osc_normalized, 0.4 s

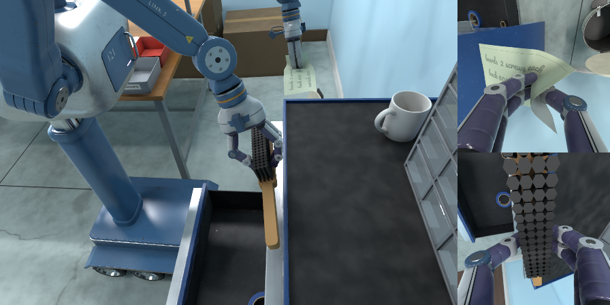R 584 -297 1030, 35 -23 -91, 94 10 34, 27, tips 0 -21 145, 12 22 147, -12 23 146. L 682 248 920, 17 -39 -91, 11 92 -37, 0, tips 0 5 145, 12 -3 147, -12 -2 146. Camera 612 -705 1510, -16 66 -74, 99 12 -10

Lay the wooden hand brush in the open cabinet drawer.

[-0.351, 0.268, -0.280, 0.113, 0.006, 0.035, 0.81, 0.000, 0.000, 0.000, 0.000, -0.005, -0.008, 0.000, 0.000, 0.000, 0.015, 0.312, -0.434, 0.194, -0.155, -0.151, 1.00, 0.000, 0.000, 0.000, 0.000, 0.000, 0.000, 0.000, 0.000, 0.000]
